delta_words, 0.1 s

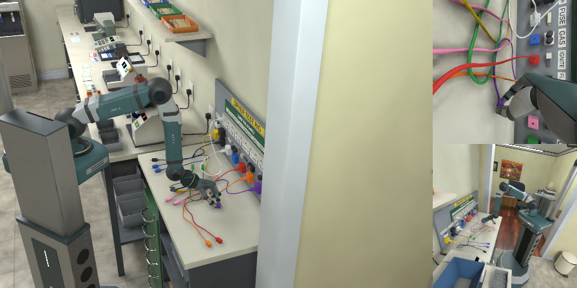R 5 1173 1545, 50 76 -41, 64 0 77, 0, tips 15 37 124, 16 59 126, 6 44 67. Base. Camera 2007, 0 50 87, 100 0 0

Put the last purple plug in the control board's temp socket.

R up 18 tipaway 0t503525489i505473487m500500497 B500500500
